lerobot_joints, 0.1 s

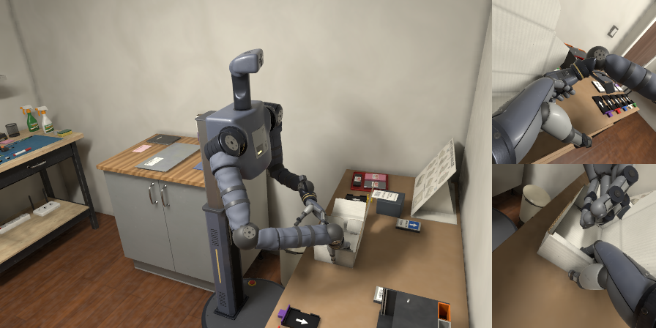R joints 35 35 -56 85 78 -63 -60, 466 -117 824, 0 -3 -100, -1 100 -3, 5, tips 15 50 122, 21 69 125, 4 70 124, -13 70 122, -27 73 109. L joints -6 16 -39 114 39 -32 43, 360 -100 948, -13 -91 -40, -99 15 -2, 87, tips 15 8 123, 21 -93 125, 4 -95 125, -12 -95 121, -27 -93 108. Torso joints 798. Base. Camera 730 -1289 1789, -43 81 -41, 89 44 -7
{"right_j1.pos": 34.7, "right_j2.pos": 34.7, "right_j3.pos": -56.1, "right_j4.pos": 85.4, "right_j5.pos": 78.1, "right_j6.pos": -62.5, "right_j7.pos": -60.4, "right_grip.pos": 5, "right_thumb_x.pos": 15.5, "right_thumb_y.pos": 49.9, "right_thumb_z.pos": 122.1, "right_index_x.pos": 21.0, "right_index_y.pos": 69.0, "right_index_z.pos": 124.8, "right_middle_x.pos": 4.3, "right_middle_y.pos": 70.0, "right_middle_z.pos": 123.7, "right_ring_x.pos": -12.6, "right_ring_y.pos": 69.6, "right_ring_z.pos": 121.6, "right_little_x.pos": -27.2, "right_little_y.pos": 72.7, "right_little_z.pos": 109.4, "left_j1.pos": -5.7, "left_j2.pos": 15.8, "left_j3.pos": -38.9, "left_j4.pos": 114.4, "left_j5.pos": 39.3, "left_j6.pos": -32.2, "left_j7.pos": 42.8, "left_grip.pos": 91, "left_thumb_x.pos": 15.1, "left_thumb_y.pos": 8.4, "left_thumb_z.pos": 123.5, "left_index_x.pos": 20.6, "left_index_y.pos": -93.5, "left_index_z.pos": 125.3, "left_middle_x.pos": 4.1, "left_middle_y.pos": -94.7, "left_middle_z.pos": 125.3, "left_ring_x.pos": -12.4, "left_ring_y.pos": -95.0, "left_ring_z.pos": 121.5, "left_little_x.pos": -27.2, "left_little_y.pos": -92.5, "left_little_z.pos": 107.9, "t1.pos": 797.9, "forward.pos": 0.0, "left.pos": 0.0, "turn_left.pos": 0.0}

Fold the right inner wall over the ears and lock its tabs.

{"right_j1.pos": 34.5, "right_j2.pos": 34.5, "right_j3.pos": -56.4, "right_j4.pos": 84.5, "right_j5.pos": 77.7, "right_j6.pos": -62.5, "right_j7.pos": -60.5, "right_grip.pos": 0, "right_thumb_x.pos": 15.5, "right_thumb_y.pos": 59.9, "right_thumb_z.pos": 118.1, "right_index_x.pos": 20.7, "right_index_y.pos": 59.3, "right_index_z.pos": 122.5, "right_middle_x.pos": 4.4, "right_middle_y.pos": 67.4, "right_middle_z.pos": 123.5, "right_ring_x.pos": -12.3, "right_ring_y.pos": 66.4, "right_ring_z.pos": 121.0, "right_little_x.pos": -27.3, "right_little_y.pos": 72.5, "right_little_z.pos": 109.4, "left_j1.pos": -2.7, "left_j2.pos": 14.8, "left_j3.pos": -43.0, "left_j4.pos": 108.6, "left_j5.pos": 44.2, "left_j6.pos": -28.5, "left_j7.pos": 40.3, "left_grip.pos": 83, "left_thumb_x.pos": 15.1, "left_thumb_y.pos": -1.1, "left_thumb_z.pos": 124.9, "left_index_x.pos": 20.6, "left_index_y.pos": -91.8, "left_index_z.pos": 125.7, "left_middle_x.pos": 4.1, "left_middle_y.pos": -93.5, "left_middle_z.pos": 125.3, "left_ring_x.pos": -12.5, "left_ring_y.pos": -94.9, "left_ring_z.pos": 121.5, "left_little_x.pos": -28.2, "left_little_y.pos": -95.9, "left_little_z.pos": 106.4, "t1.pos": 797.5, "forward.pos": 0.0, "left.pos": 0.0, "turn_left.pos": 0.0}
